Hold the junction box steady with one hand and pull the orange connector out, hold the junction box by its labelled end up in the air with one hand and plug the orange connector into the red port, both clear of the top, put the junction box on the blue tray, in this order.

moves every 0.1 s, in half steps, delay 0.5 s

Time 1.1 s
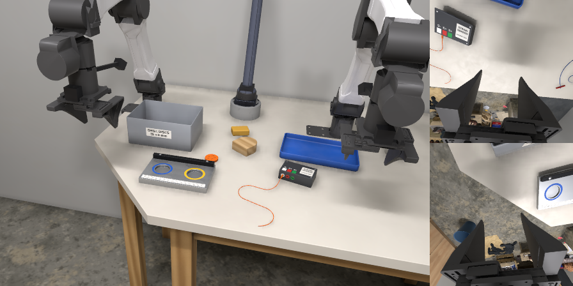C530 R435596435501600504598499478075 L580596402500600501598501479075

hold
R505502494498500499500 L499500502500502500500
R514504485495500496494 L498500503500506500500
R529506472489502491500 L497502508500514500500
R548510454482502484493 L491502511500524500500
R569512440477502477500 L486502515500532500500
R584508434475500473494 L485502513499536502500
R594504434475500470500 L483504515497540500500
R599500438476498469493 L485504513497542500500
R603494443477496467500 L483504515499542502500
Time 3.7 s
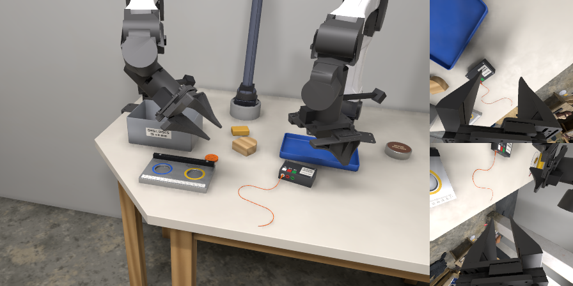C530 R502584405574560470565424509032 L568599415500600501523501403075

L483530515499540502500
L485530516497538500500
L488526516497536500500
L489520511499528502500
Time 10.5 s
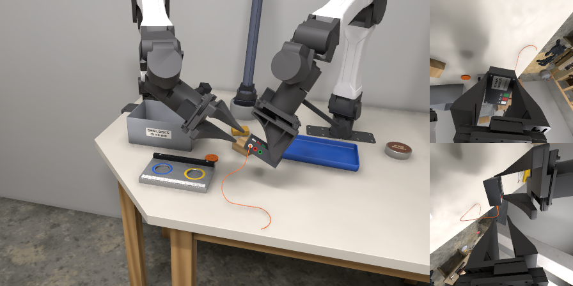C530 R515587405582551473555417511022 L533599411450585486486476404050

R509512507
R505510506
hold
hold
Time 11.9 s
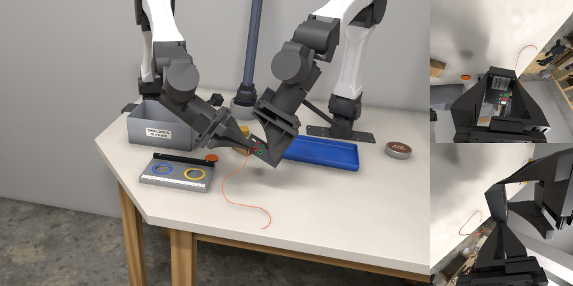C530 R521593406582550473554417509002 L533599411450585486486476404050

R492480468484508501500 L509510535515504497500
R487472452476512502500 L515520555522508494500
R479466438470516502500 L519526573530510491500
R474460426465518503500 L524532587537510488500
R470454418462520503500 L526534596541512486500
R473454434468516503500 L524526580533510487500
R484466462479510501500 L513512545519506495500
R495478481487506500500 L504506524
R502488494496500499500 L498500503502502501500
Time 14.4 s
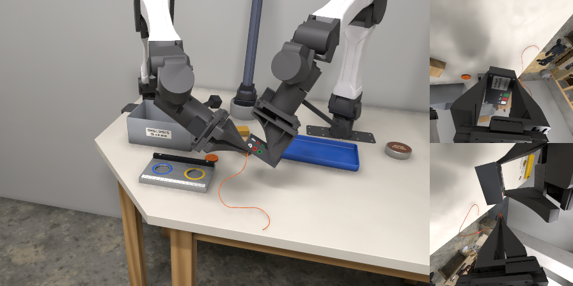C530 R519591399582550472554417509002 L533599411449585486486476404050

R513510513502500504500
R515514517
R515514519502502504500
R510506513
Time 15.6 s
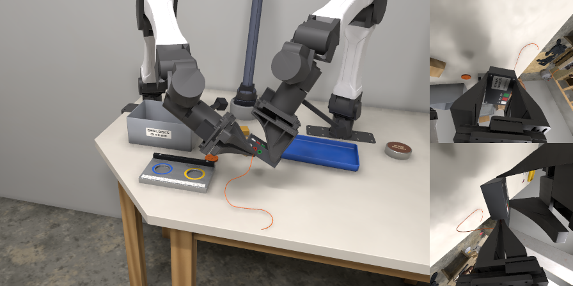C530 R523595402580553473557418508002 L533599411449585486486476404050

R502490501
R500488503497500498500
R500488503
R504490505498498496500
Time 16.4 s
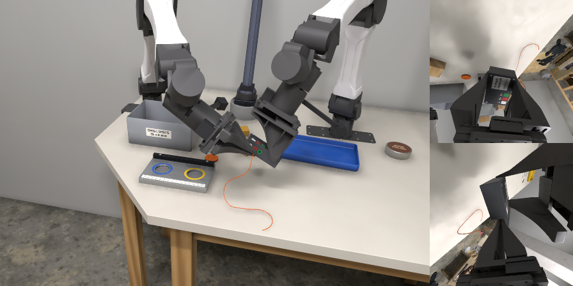C530 R522594402580553472557418508002 L533599411449585486486476404050

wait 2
R500492503
R501492506
R502494507
R502496507
R503496510
R503498512
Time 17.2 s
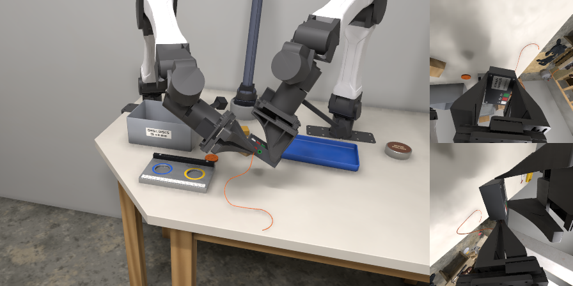C530 R523594403581552472556417509002 L533599411449585486486476404050

R505500514503498500500
R505500514
hold
hold
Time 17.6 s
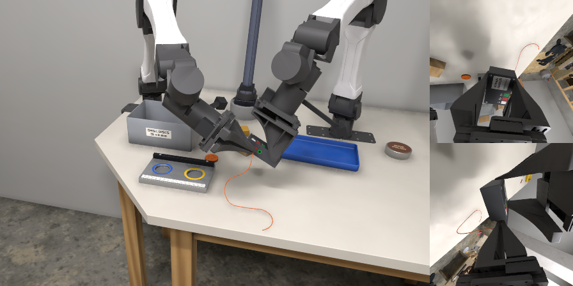C530 R523593403581551471555417510002 L533599411449585486486476404050

hold
hold
R505502519506496499500 L495484481492498504500
R509504527510494500500 L492478471488496506500
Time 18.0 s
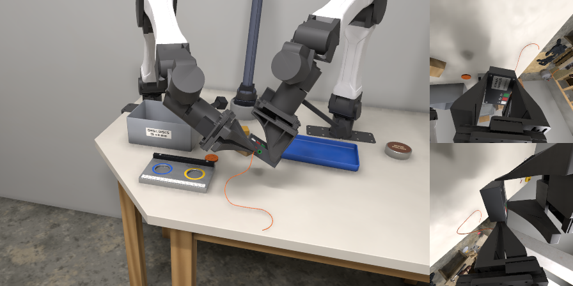C530 R523594404581551472555417510002 L533599411449585486486476404050

R512508537514492498500 L488470460483496509500
R515512549520490498500 L483460447476494512500
R518518568525486497500 L481446427468490515500
R525524585534482496500 L478430404457486520500
R529528606544476496500 L475410382446484524500
R534530623552472495500 L472392360436480527500
R539532639559470493500 L471374341427476532500
R542532652565468492500 L471358328420472534500
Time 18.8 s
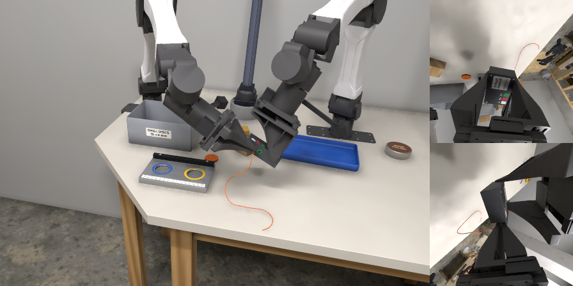C530 R523594405581551472555417509002 L533599411449585485486475404050

R541534653566468493500 L471354325419472536500
R542534652 L470356327420472534500
R539532639561470494500 L471368341427476532500
R535528621552474495500 L472384357435478528500
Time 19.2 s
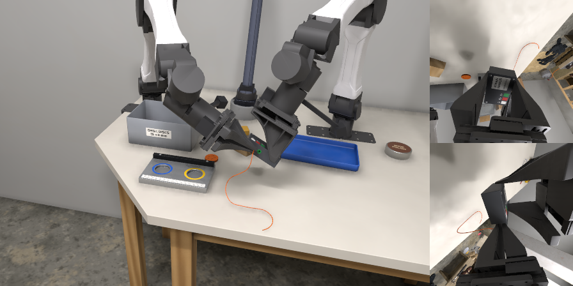C530 R523594406582552474555417508002 L533599410449584484486474404050

R531524597542478495500 L475408382446482524500
R525520572531484496500 L479432410460488519500
R516514548520490498500 L484454439473492512500
R508506522507494501500 L491474470487496507500
R500498500499500502500 L497490498499500502500
R493490479490506503500 L504502518508502499500
R493488477489506501500 L507504521510502497500
R496488482 L507502518
R502492494494502501500 L504496505503498500500
R505498504499500502500 L501492493498498503500
R499500502499500502500 L500492490496498502500
hold
R502498501
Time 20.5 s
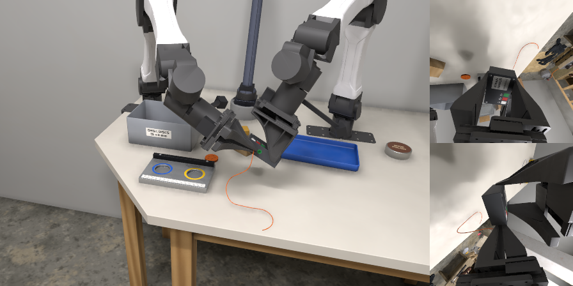C530 R523594404581551471555417509002 L533599412449585487485476404050

hold
hold
R499498502500500500515
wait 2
R503498502
R499496502
R493494502
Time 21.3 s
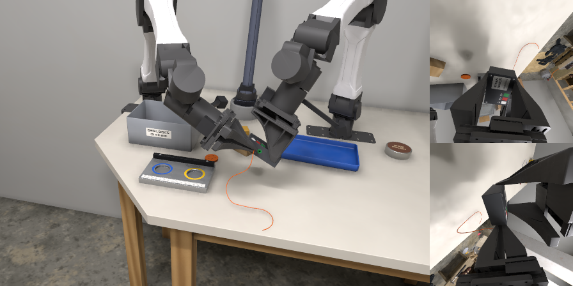C530 R523594405581551472555417509009 L533599411449585486486475404050

R491490505500500500506 L499492494
R481484508 L501492496
R470474509500500500507 L511494509498500499500
R462468513 L527496524501500493500
R458462515500498500507 L548496542501500486500
R455458516 L564498555502500481500
R461458515500500500503 L572500566503502477500
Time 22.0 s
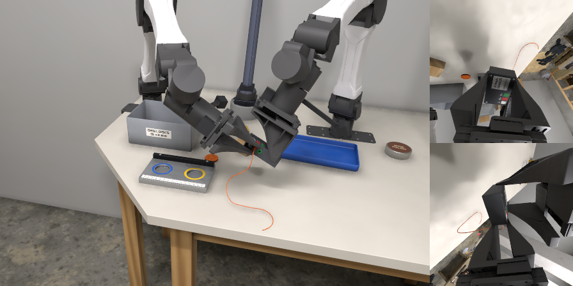C530 R522593405581551472555417509023 L533599411449585486486475404050

R470464512 L576502572504504475500
R481474508 L578504573504504475500
L580506573506504476500
R497488500 L580508570506504476500
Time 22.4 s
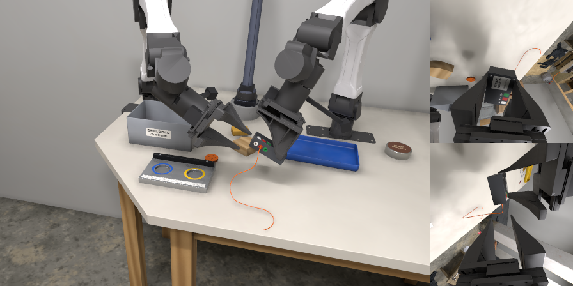C530 R514588407581551472555417509037 L540599417455588487484478404050

L580508567504506475500
R497488500 L573514562503506477500
L569522558503506480500
L562530551505504481500
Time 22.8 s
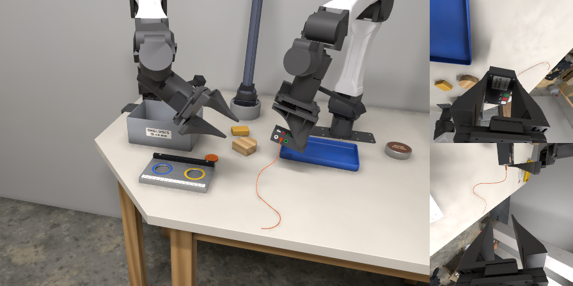C530 R509584409581552472556417509040 L553600430469595491480484403050

L552532543503504482500
L540530533501504486500
L532522525499502492500
L520514513499500494500
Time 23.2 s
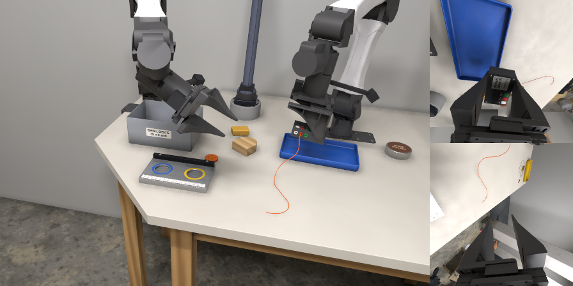C530 R509583409581552472556417509040 L570603445486599496474493404050

L509506505
hold
hold
L500512500
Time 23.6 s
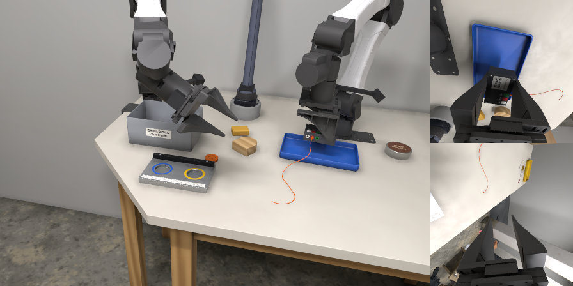C530 R509583409581552472556417509040 L579609453497600499471499404050

L500526500
L501536498
L500538497
L500534497
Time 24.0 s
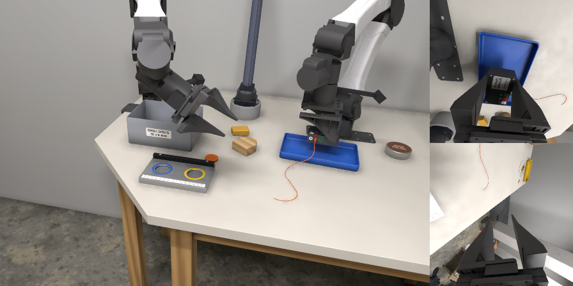C530 R509583409581552472556417509040 L581610454498600500472499404050

L501526498
L501518498
L501514498
hold
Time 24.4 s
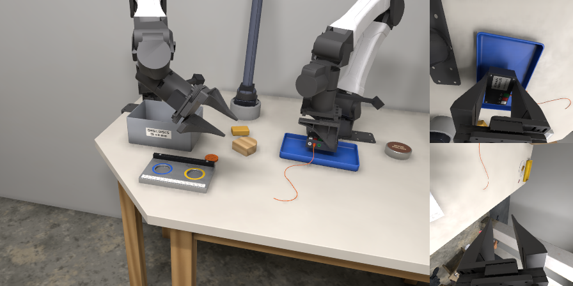C530 R509583409581552472556417509040 L581616455498600500471499404050

hold
hold
L501508498500500500500
L502504501500500500517
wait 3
L500502500
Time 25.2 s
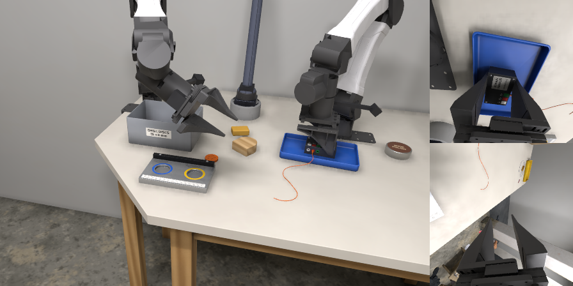C530 R509583409581552472556417509040 L581619455498600499472499404050

L502494501
L502480501500500500508
L498460499
L497442498
L497428498
L500418500
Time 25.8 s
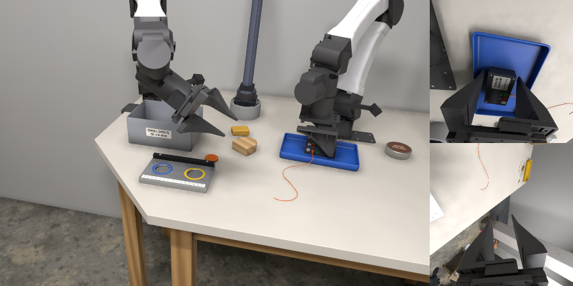C530 R509583409581552472556417509040 L581619455498600500471499404067

L502426501
L503442502
L502466504
hold
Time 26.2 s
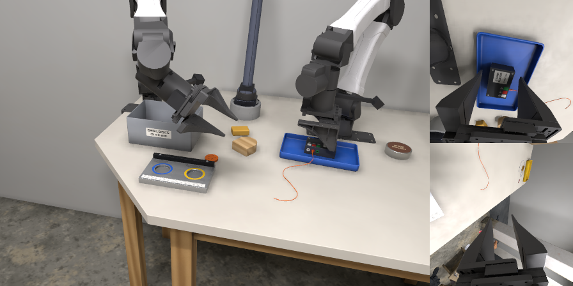C530 R509583409581552472556417509040 L581611455498600500471499404075

L500494500
hold
hold
hold
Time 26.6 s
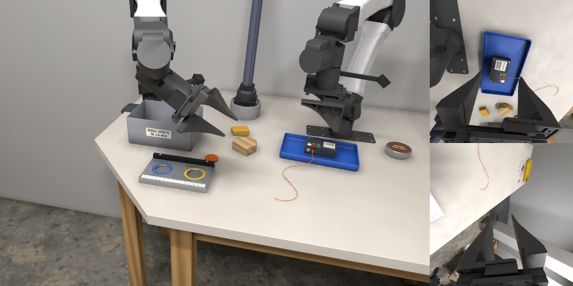C530 R509583409581552472556417509040 L581599455498600500471499404075

hold
hold
hold
hold
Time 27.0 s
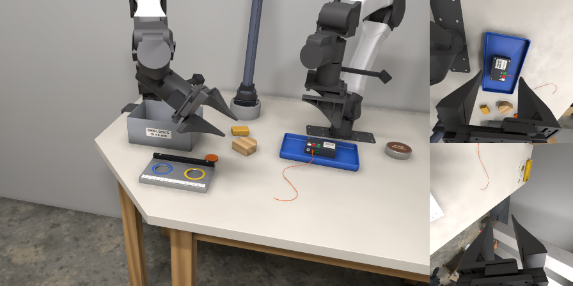C530 R509583409581552472556417509040 L581598455498600500471499404075

hold
hold
hold
hold
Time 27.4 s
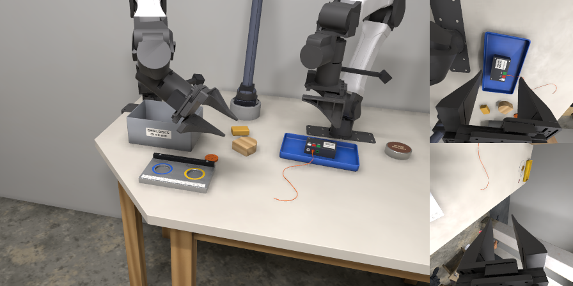C530 R509583409581552472556417509040 L581598455498600500471499404075

hold
hold
hold
hold
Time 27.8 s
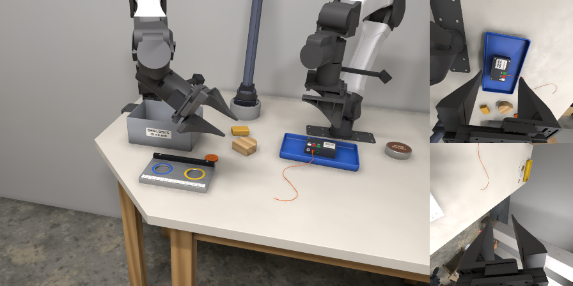C530 R509583409581552472556417509040 L581598455498600500471499404075

done
